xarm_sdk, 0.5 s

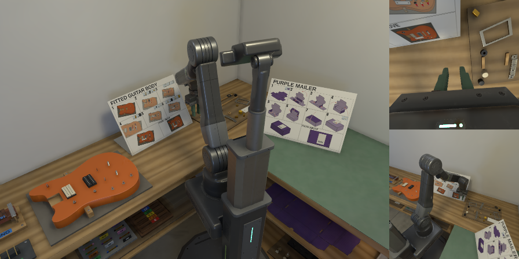R 495 -85 976, 0 1 -100, 25 -97 -1, 24. Base. Camera -783 451 1869, 75 -31 -59, -40 -91 -4
arm.set_servo_cartesian([494.9, -85.4, 976.0, -179.5, -0.1, 14.7])
arm.set_gripper_position(188)
base.move(0.0, 0.0, 0.0)

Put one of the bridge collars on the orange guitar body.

arm.set_servo_cartesian([535.6, -203.1, 976.0, -179.9, 0.0, 14.7])
